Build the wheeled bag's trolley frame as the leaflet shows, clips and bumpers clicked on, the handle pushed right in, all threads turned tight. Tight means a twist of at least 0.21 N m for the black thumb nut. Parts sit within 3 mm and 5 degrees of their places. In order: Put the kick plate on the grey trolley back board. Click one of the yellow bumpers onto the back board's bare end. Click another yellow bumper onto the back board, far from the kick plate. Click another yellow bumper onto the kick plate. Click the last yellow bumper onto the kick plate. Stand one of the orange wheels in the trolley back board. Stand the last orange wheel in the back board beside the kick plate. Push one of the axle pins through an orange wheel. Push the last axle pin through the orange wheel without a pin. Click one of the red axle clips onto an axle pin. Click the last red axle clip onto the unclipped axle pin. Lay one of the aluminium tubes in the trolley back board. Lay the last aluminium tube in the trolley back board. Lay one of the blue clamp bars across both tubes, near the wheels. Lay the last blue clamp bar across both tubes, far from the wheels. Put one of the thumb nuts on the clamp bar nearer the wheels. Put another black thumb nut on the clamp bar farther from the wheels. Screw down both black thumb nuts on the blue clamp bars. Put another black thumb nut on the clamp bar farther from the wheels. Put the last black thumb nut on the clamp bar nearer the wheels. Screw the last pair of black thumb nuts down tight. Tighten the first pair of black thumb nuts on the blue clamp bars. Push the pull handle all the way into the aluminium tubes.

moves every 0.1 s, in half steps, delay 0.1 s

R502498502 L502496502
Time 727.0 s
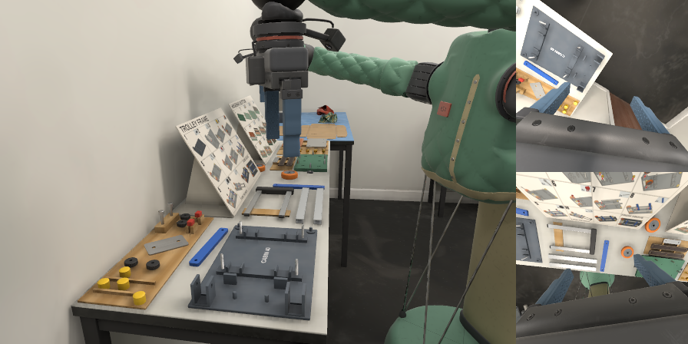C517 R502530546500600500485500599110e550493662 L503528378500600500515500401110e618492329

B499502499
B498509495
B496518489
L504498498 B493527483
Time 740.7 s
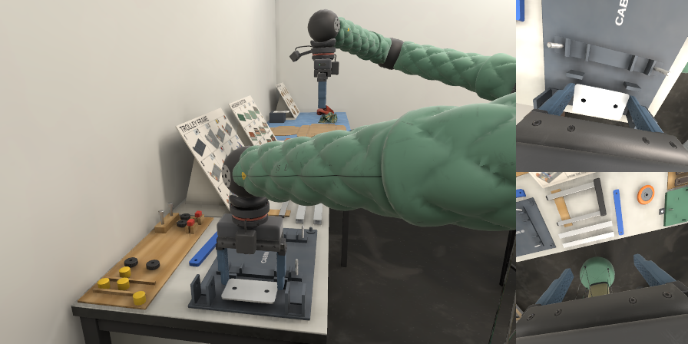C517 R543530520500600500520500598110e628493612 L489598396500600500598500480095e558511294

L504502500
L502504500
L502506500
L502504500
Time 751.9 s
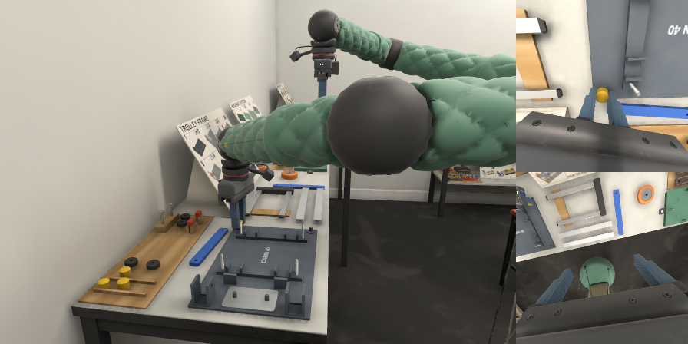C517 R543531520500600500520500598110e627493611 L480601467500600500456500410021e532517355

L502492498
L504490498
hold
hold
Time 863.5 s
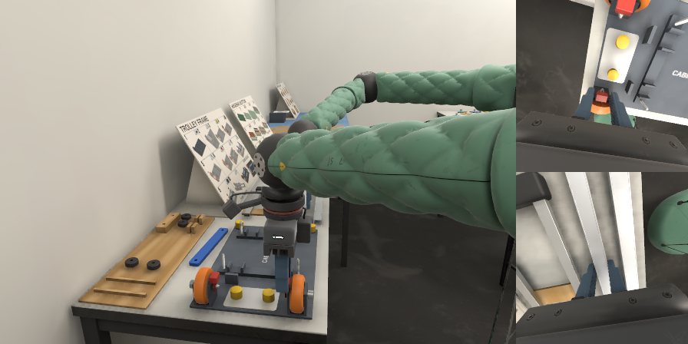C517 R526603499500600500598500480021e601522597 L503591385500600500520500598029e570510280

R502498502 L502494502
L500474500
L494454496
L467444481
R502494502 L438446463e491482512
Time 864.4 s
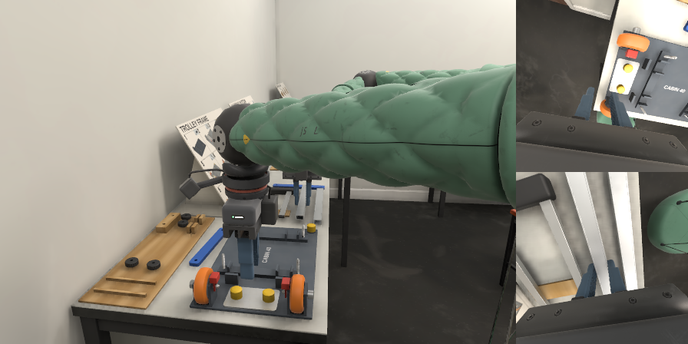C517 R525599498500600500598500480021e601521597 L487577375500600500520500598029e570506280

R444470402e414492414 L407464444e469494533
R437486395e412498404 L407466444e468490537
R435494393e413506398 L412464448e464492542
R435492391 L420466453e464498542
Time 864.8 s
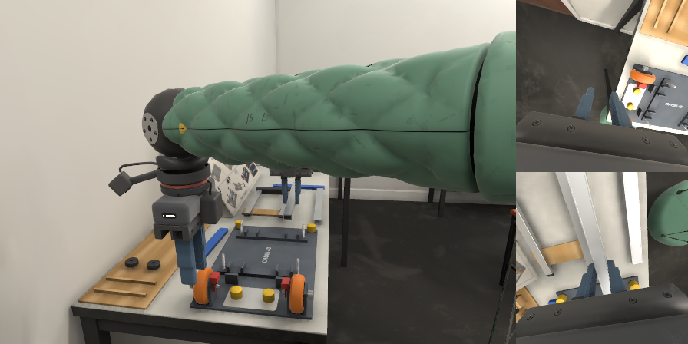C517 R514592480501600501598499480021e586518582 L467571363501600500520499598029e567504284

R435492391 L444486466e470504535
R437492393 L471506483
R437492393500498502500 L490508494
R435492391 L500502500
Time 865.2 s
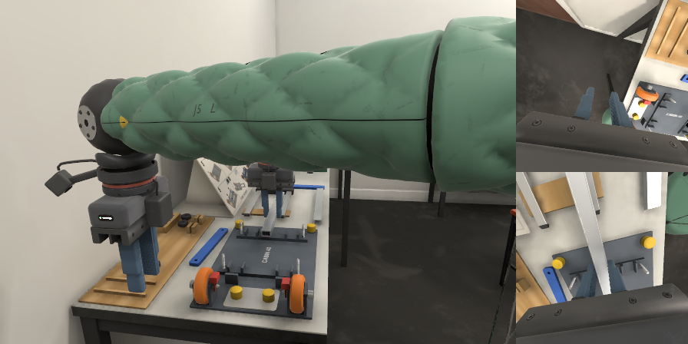C517 R500592457501600501598499480021e571518560 L454569356500600500520500598029e563504289

R437494395
R444496408 L504498502
R461506436
R478516465
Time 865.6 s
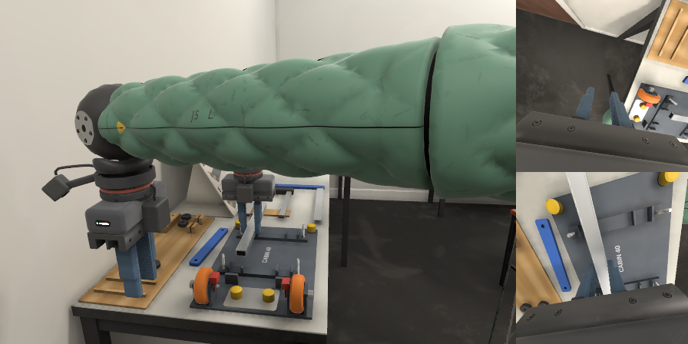C517 R487591435501600501598499481021e561520537 L454569355500600500520500598029e563504289

R492514490
R500506498
hold
hold
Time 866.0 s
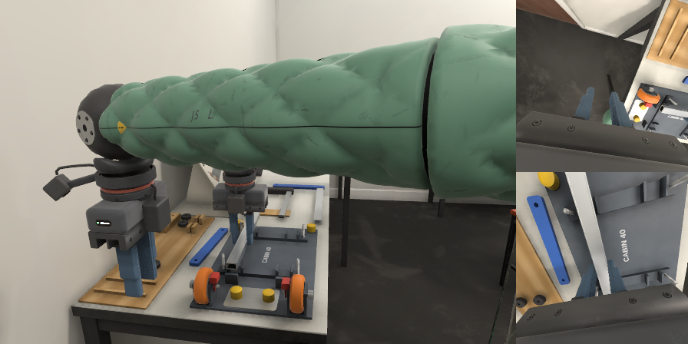C517 R484594430500600501598500481021e559522532 L454569356500600500520500598029e563504289

hold
hold
hold
hold
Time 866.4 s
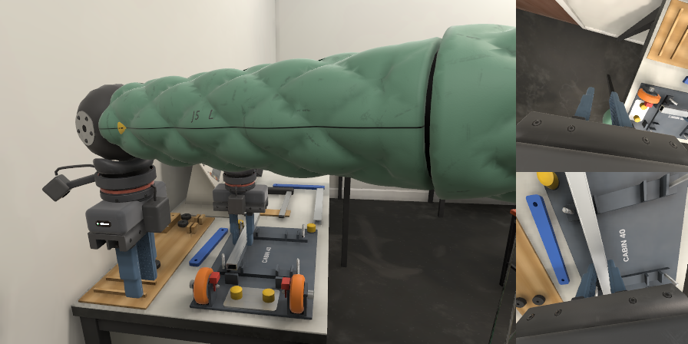C517 R484594430500600501598500481021e559522531 L454570355500600500520500598029e563504289

R502496504
R504496508 L504494504
hold
hold
hold
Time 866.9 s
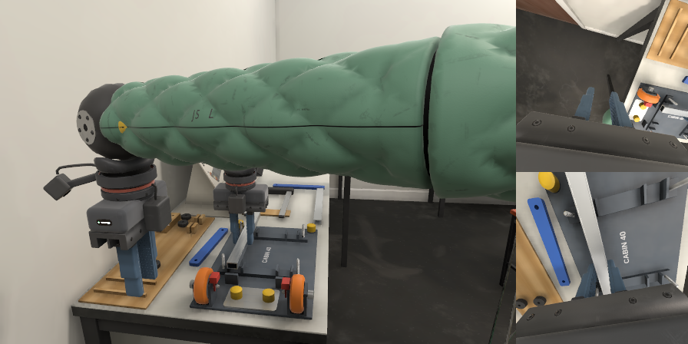C517 R484594431500600501598500481021e559522532 L454569356500600500520500598029e563504289

hold
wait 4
R502498500496502502500
R502502500492502502500
R502504502
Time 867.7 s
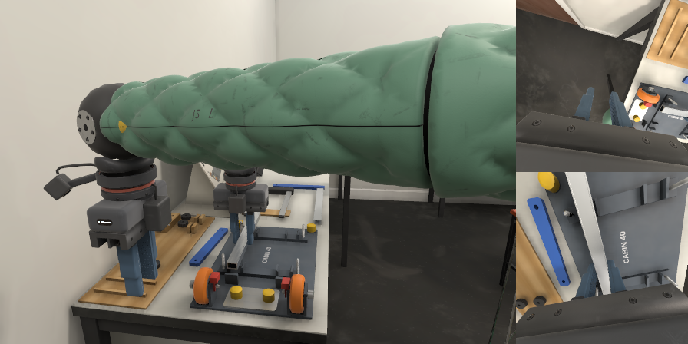C517 R484594431500600500598500480021e560522533 L454569356500600500520500598029e563504289

R502506502
R502508500
R502512500 L502496500
R502514502
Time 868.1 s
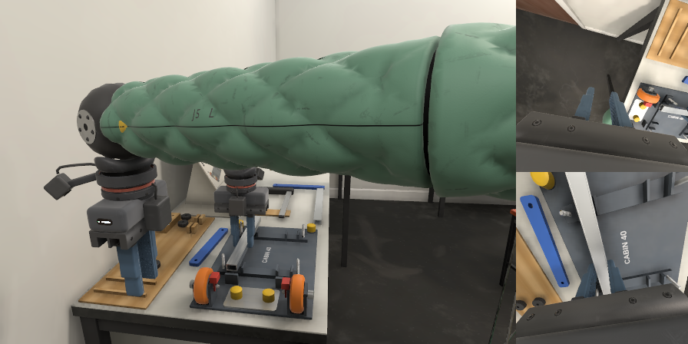C517 R484596431499600497598500480021e560524534 L454569356500600500520500598029e563504289

R502512502
R502506502
hold
hold
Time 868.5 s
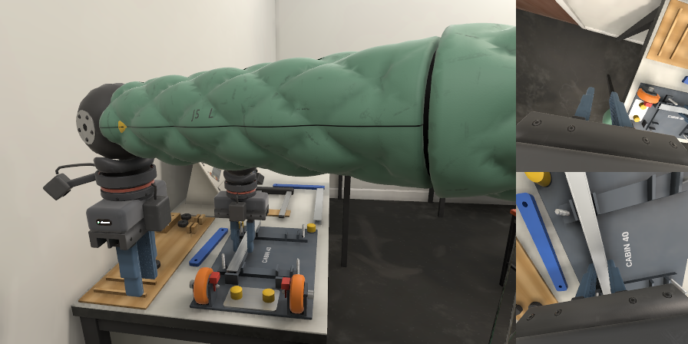C517 R484599431499600498598500480021e560525533 L454569356500600500520500598029e563504289

R502490502
R502478502
R502470502
R502470500
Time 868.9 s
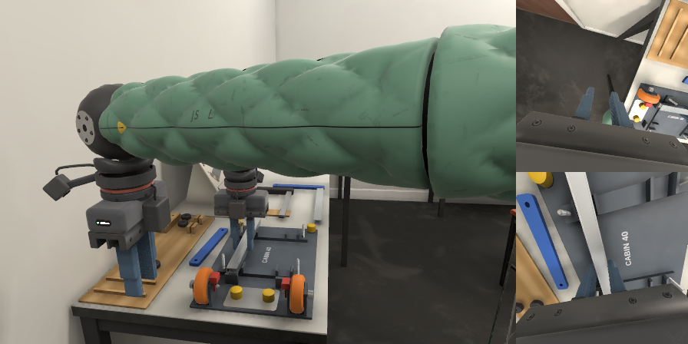C517 R484597431500600497598500480021e560525534 L454569356500600500520500598029e563504289

R504478500
hold
R502496502
hold
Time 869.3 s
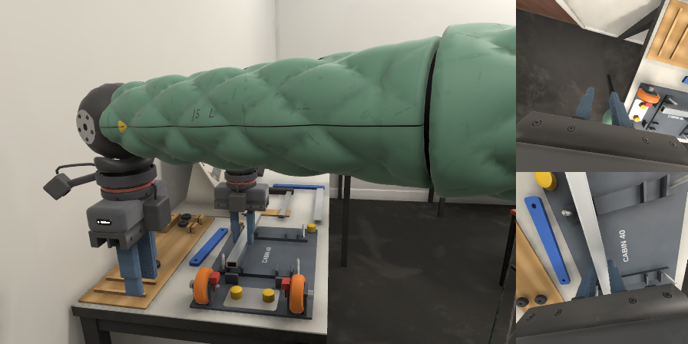C517 R484594431499600497598500480021e560523534 L454569356500600500520500598029e563504289

hold
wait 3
R502496500
hold
hold
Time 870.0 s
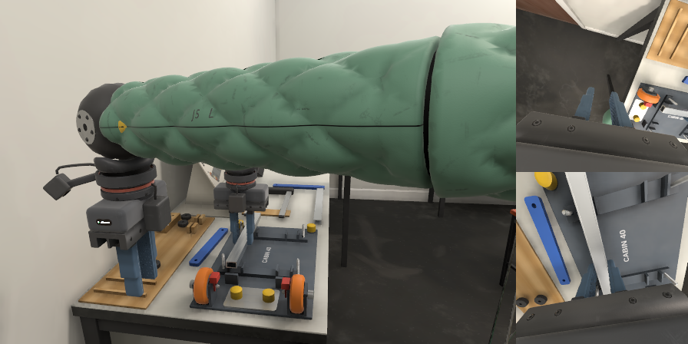C517 R484594431499600497598500480021e560523534 L454569356500600500520500598029e563504289

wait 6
R502498500
R502502500
R502504500
R502506502
R502510502
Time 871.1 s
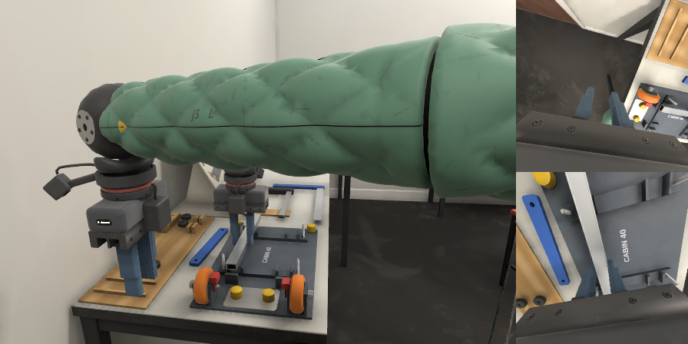C517 R484595430499600497598500480021e560523534 L454569356500600500520500598029e563504289

R502512502
R504512500
R504512500
R502508502
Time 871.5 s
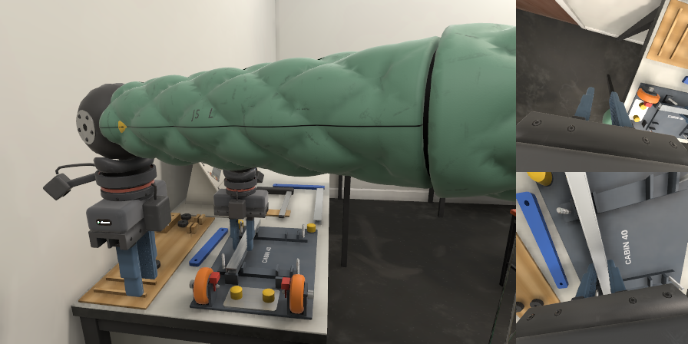C517 R484598430499600497598500480021e560525533 L454569356500600500520500598029e563504289

hold
R502498502498500500500
hold
R502498502498500500512
hold
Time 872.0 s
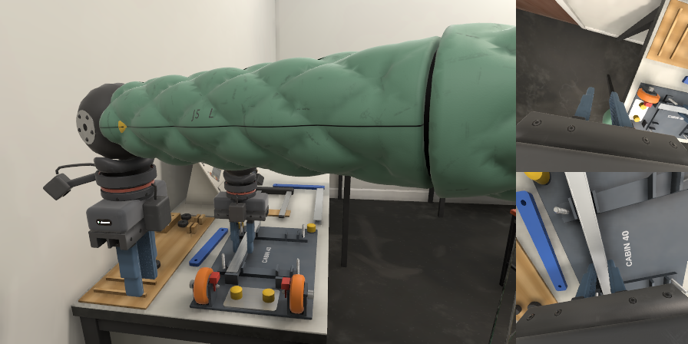C517 R484599430500600498598500480021e560526533 L454569356500600500520500598029e563504289

hold
hold
R504492500
R506470504
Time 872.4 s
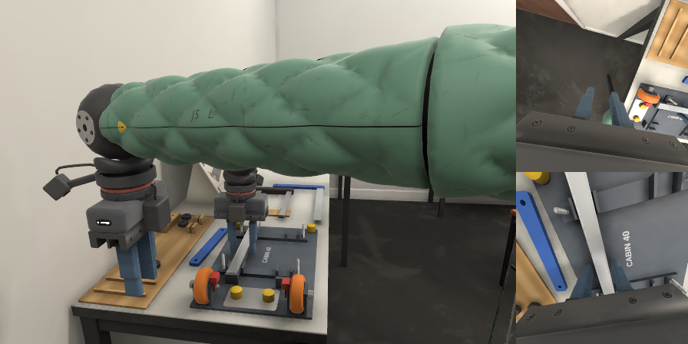C517 R484599430500600497598500480033e560526533 L454569356500600500520500598029e563504289

R513450513e500478504 Le487508515
R538454546
R564472579
R583492602
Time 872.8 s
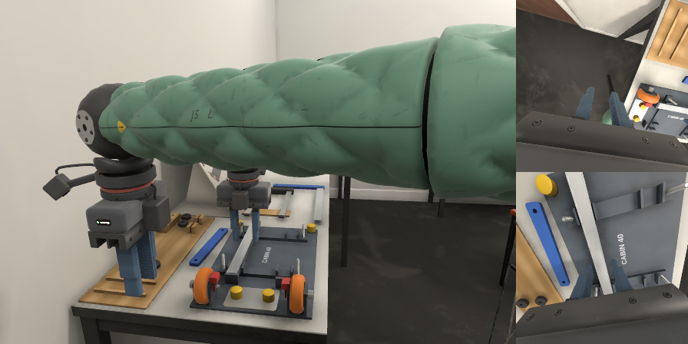C517 R487592434499600497598500480033e562521539 L454569356500600500520500598029e563504289

R587498608502500500500
R587500606
R587500602502500498500
R589502606502500498500
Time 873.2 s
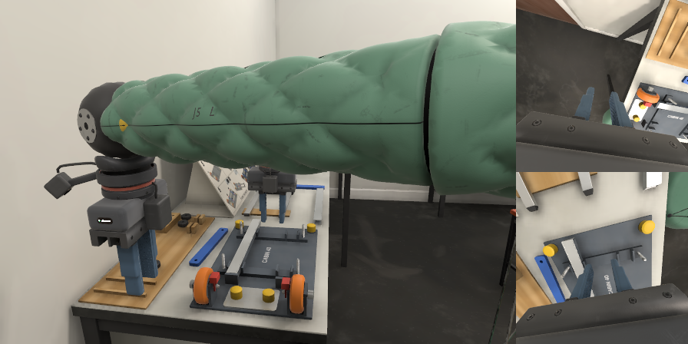C517 R504592455498600497598501480033e572519562 L454569356500600500520500598029e563504289

R587502606e566500589
R589502610502500498500e574496591
R587500606502500498500
R585504602
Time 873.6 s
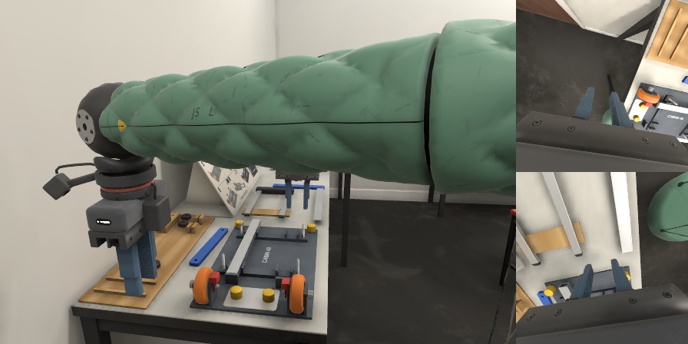C517 R521592477499600498598501480033e588518584 L454569356500600500520500598029e563503289

R576504593502500498500
R557512568
R534520539
R515518515
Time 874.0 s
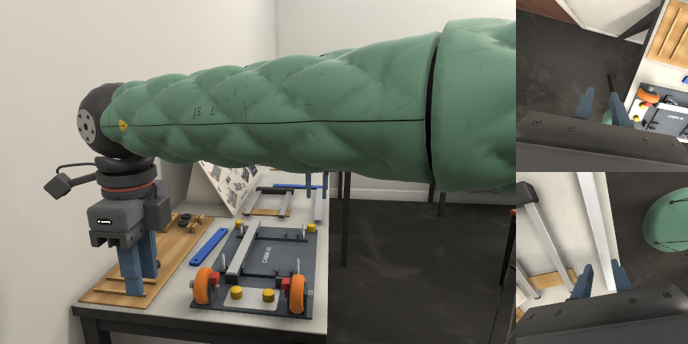C517 R537594496499600499598501480033e606519601 L454569356500600500520500598029e563504289

R504510506
hold
hold
hold
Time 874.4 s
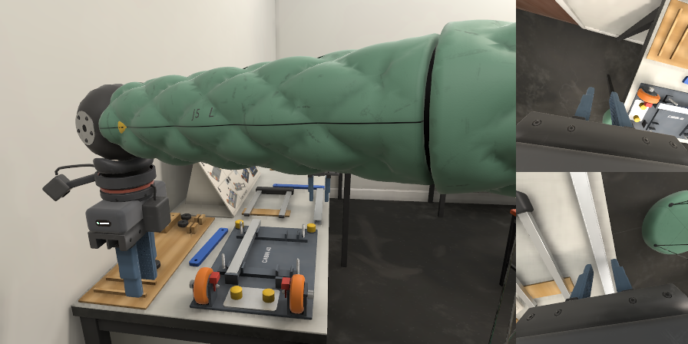C517 R538597497500600500598500480033e606520601 L454569356500600500520500598029e563504289

hold
R502508502
R502520502
R504526502
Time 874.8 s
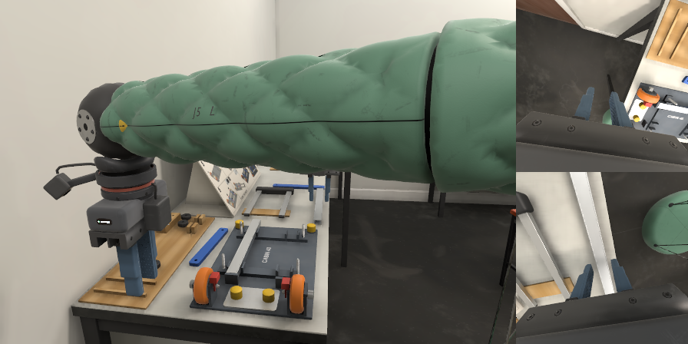C517 R538597497500600500598500480033e606520601 L454569356500600500520500598029e563503289

R504524502
R504518502
R502510500500500500467
hold
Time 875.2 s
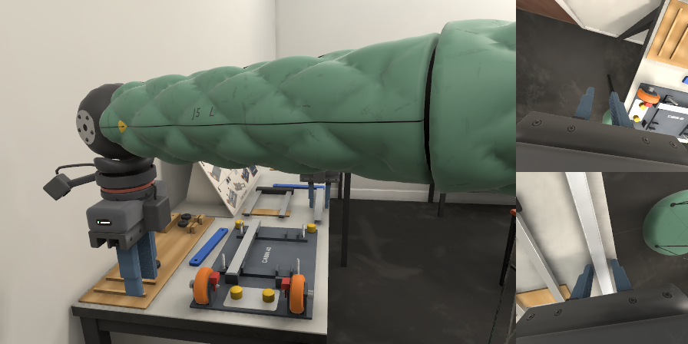C517 R538603497500600500598500480033e606524601 L454569356500600500520500598029e563503289

hold
R502498502
R502494502
R502472502
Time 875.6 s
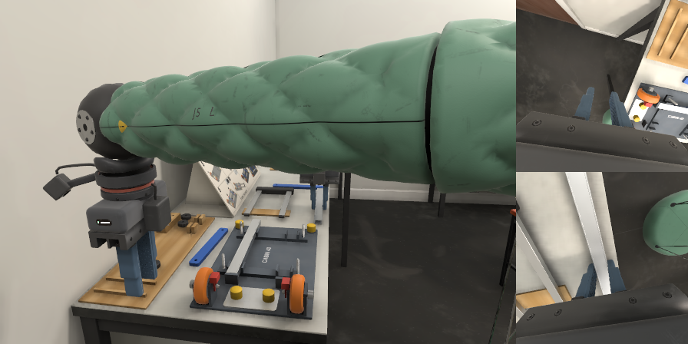C517 R538603497500600500598500480021e606524601 L454569356500600500520500598029e563503289

R500444496
R489422470
R477418439e444464454 Le487508515
R464444407e417474426
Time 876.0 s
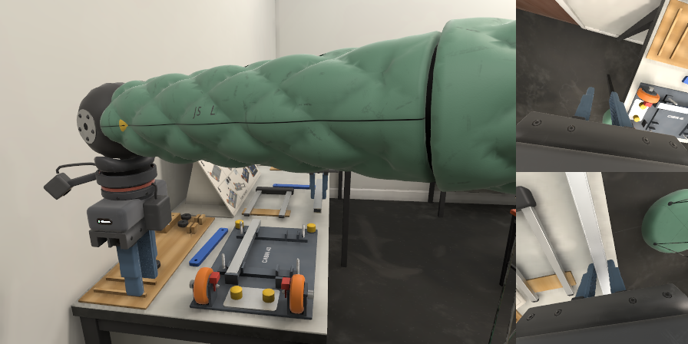C517 R536592493500600500598500480021e605520600 L454569356500600500520500598029e563503289

R455474388e406492410
R453496382e403508398 Le487504517
R451498380e409508394
R450494376
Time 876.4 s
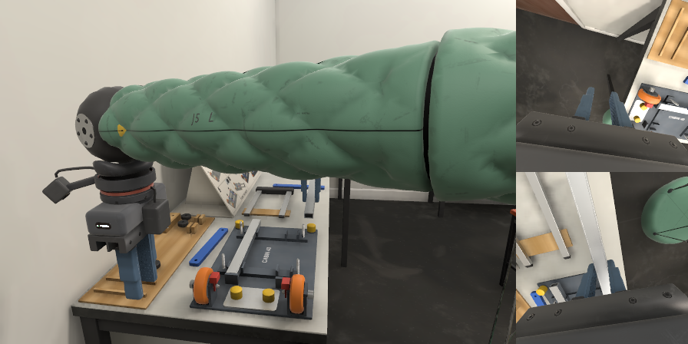C517 R526587470501600500598499480021e588516584 L454570356500600500520500598029e563504289

R455498380
R452496376500498502500
R453498380
R453504386
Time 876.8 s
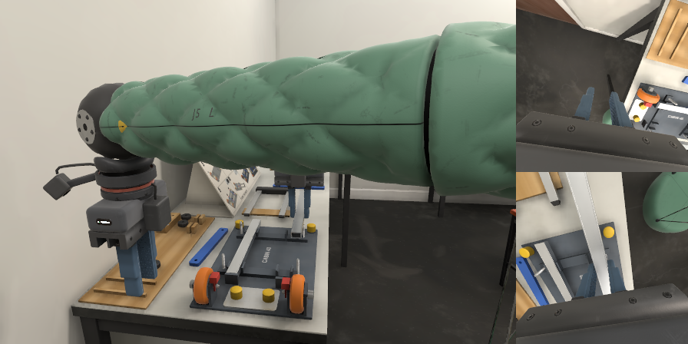C517 R516587444501600500598499481021e572516561 L454569356500600500520500598029e563504289

R460512400
R475526433
R489534470
R498526496
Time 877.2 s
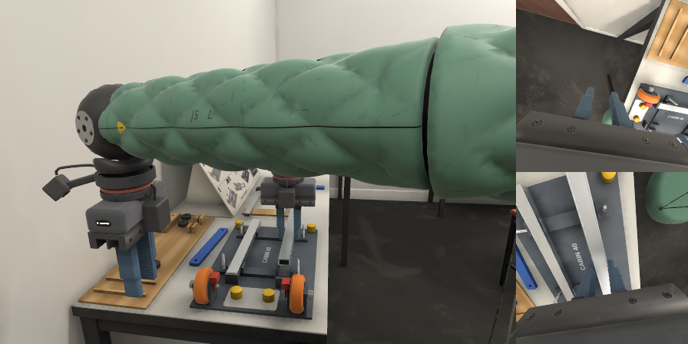C517 R509593426500600501598500481021e562521540 L454569356500600500520500598029e563504289

hold
R502500502
R502498502
hold
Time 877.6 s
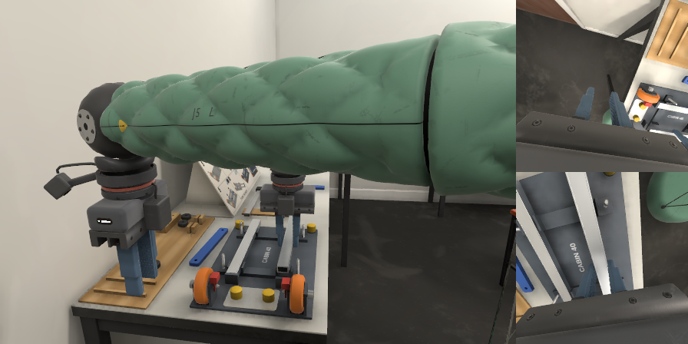C517 R509594426500600500598500481021e562522540 L454569356500600500520500598029e563504289

hold
hold
hold
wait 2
R502496502
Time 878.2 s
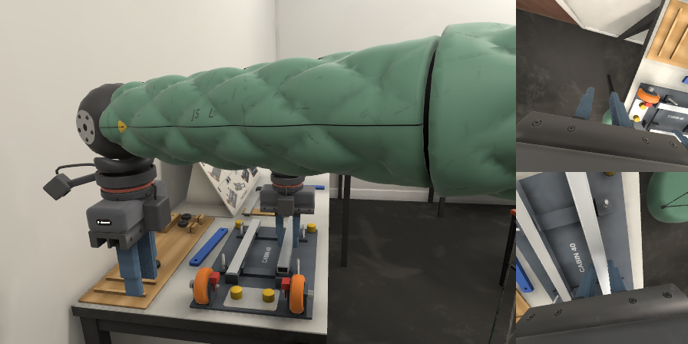C517 R509594426500600500598500481021e562522540 L454569356500600500520500598029e563504289

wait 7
R502500502494502502500
R502502502490502502500
R502506504492502500500
R502508502
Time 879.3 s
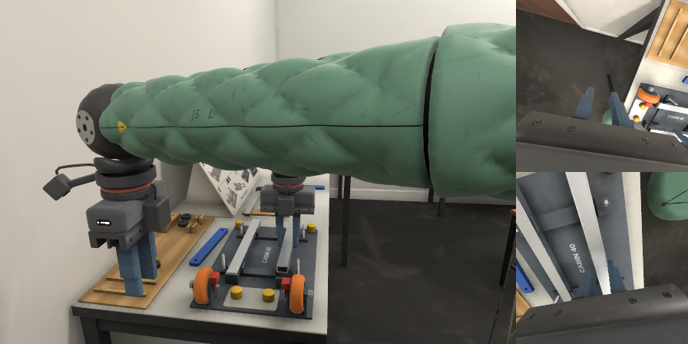C517 R509595426499600497598500480021e563523542 L454569356500600500520500598029e563504289

R502512500
R502514500
R502514502e498510492
R502512502
